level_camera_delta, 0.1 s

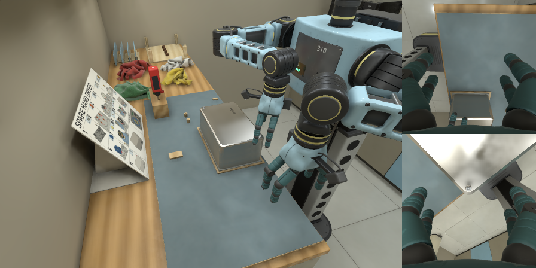R 196 427 556, -1 100 1, 41 0 91, 112, tips 18 -65 131, 19 63 131, -19 63 131, -19 -64 131. L 195 398 314, 0 100 1, -96 0 -28, 95, tips 18 56 132, 19 -56 131, -19 -56 131, -19 56 131. Base. Camera 1440, -2 62 79, 100 3 0

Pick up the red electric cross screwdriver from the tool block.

Rt500499500i500503500m500503500r500497500 L500500500500500500501t500500500m500500500r500499500 B500500500
